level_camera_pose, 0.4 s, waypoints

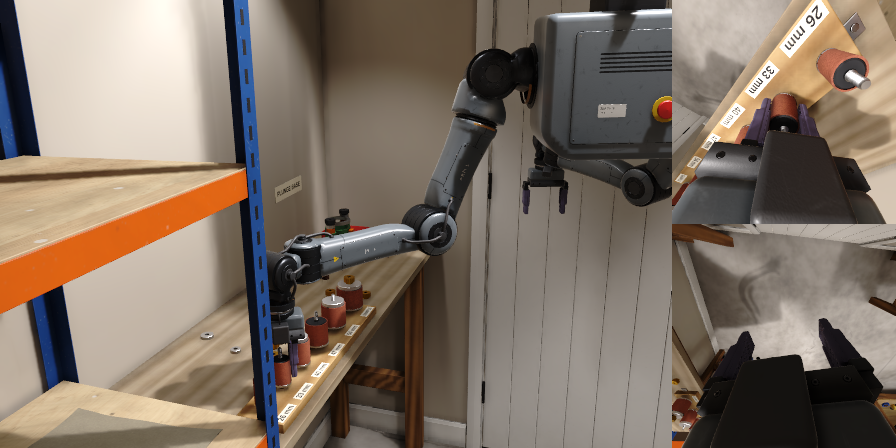R 603 487 1785, 0 100 0, 100 0 -10, 94. L -130 610 1095, 0 100 0, -98 0 -19, 36. Base. Camera 668, -1 27 96, 100 4 0
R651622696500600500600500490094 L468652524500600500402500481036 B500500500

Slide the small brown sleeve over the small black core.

L468652524500600500402500481054
